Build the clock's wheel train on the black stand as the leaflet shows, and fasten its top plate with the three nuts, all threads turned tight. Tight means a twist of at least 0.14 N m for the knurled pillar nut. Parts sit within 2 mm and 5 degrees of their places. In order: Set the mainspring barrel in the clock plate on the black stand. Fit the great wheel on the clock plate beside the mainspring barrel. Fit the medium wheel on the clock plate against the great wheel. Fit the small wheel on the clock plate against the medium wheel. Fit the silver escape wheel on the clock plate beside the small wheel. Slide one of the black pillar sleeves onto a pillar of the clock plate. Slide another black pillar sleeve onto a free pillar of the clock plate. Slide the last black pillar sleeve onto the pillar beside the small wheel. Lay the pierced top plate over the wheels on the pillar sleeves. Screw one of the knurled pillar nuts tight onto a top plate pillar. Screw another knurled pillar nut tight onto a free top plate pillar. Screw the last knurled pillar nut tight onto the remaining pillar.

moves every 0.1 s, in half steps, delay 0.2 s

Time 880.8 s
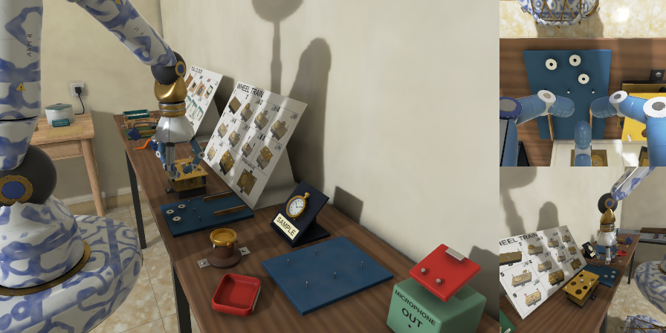C522 R457585441500600500507500600020t500482633i515509633m484509633e423473386

R500530500
R500528500
R500524500
R498520499
R500518497
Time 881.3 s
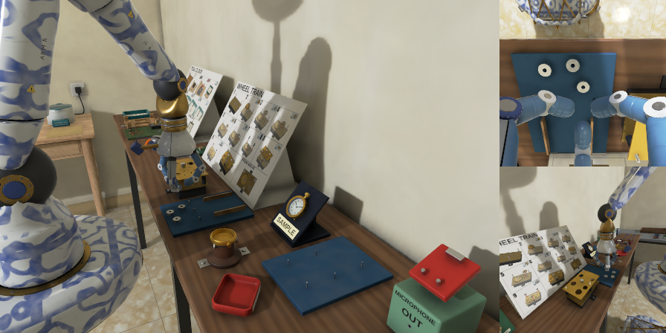C522 R457593441500600500508500600020t500482633i515509633m484509633e428474390

R501514498
R502510501
R500506500
hold
R500500500
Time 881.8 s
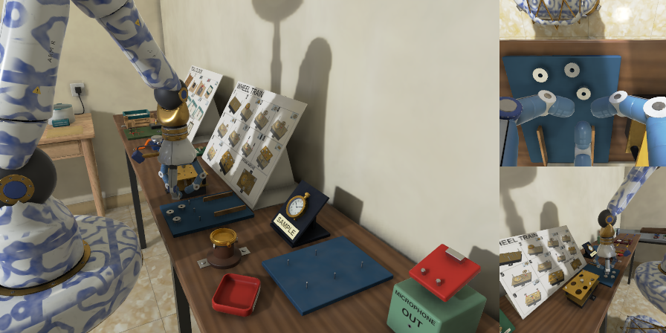C522 R457597441500600500508500600020t500482633i515509633m484509633e430475391

hold
hold
R500510500500492500500
R497522500500486500500
R499530502500488500500
R500530500500492500500
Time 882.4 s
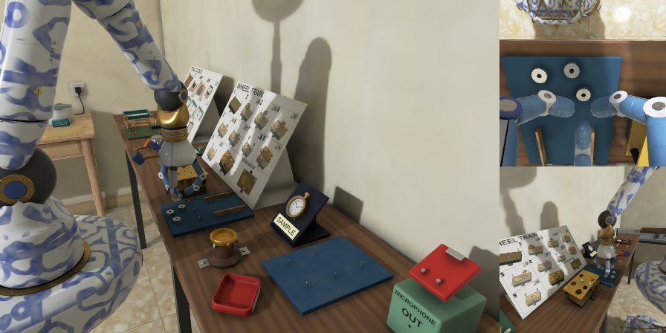C522 R457599441500600500504500600020t500482633i515509633m484509633e432476393

R498526499
R498522499
hold
hold
R500500500
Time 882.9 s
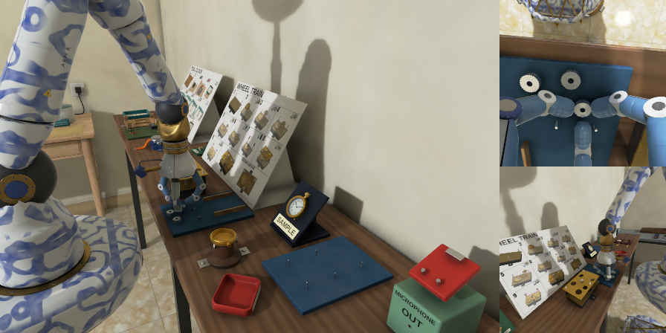C522 R456606441500600500499500600020t500482633i515509633m484509633e436478396

hold
Rt500503500i498498500m502498500
Rt500505500i496497500m504497500
Rt500505500i496497500m504497500
Rt500505500i495497500m505498500
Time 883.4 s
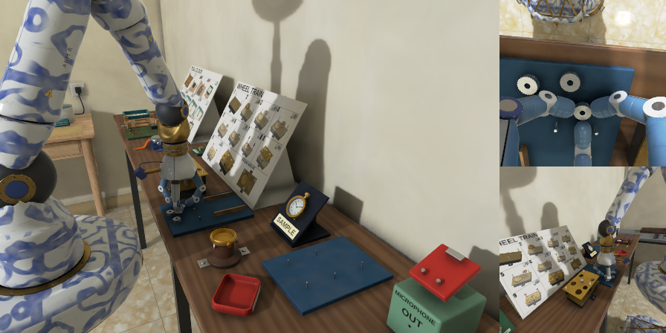C522 R456606441500600500499500600016t500484633i514508633m486508633e436478396

Rt500501499i498499499m502499499
Rt500503497i495497496m505497496
R500500500i495497495
R500494500
R500486500t500504497i495497496m506497496
